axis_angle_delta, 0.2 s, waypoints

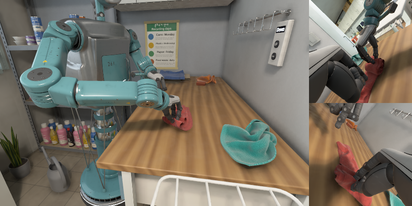R 524 -145 878, 10 33 -94, 25 90 35, 2, tips 15 34 125, 21 52 126, 3 50 127. L 422 -47 925, 35 -23 -91, -76 50 -42, 0, tips 21 -44 80, 17 -47 124, 6 -43 75. Base. Camera 707 -697 1163, -41 84 -36, 90 43 -2

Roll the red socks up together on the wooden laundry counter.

right position: 0.1 0.8 0.7; rotation: -0.92 0.25 0.29 8.5; gripper: 0.0; thumb: 0.5 4.0 -1.9; index: -0.2 -2.4 -1.3; middle: 0.2 -1.6 -0.9
left position: -0.1 0.5 0.0; rotation: 0.60 0.37 0.71 0.3; thumb: 0.0 0.0 0.0; index: -0.1 -0.1 0.0; middle: 0.0 0.0 0.0
base: 0.0 0.0 0.0
